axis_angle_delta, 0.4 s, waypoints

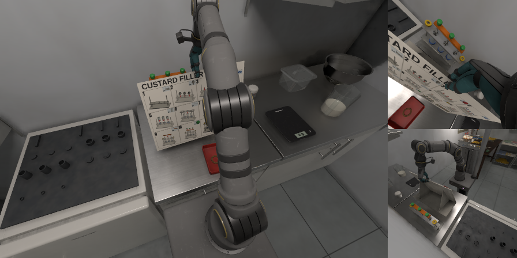R 522 -59 330, -41 3 -91, 91 -6 -41, 0, tips 12 34 104, 20 43 106, 6 44 104. Base. Head -19 52. Camera 12 134 690, 59 -21 -78, -33 -94 0

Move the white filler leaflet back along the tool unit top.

position: 0.2 0.0 -4.0; rotation: -0.05 -0.14 -0.99 1.2; thumb: 0.6 3.6 -2.3; index: -0.6 -2.1 -1.2; middle: -0.2 -1.5 -0.9
base: 0.0 0.0 0.0
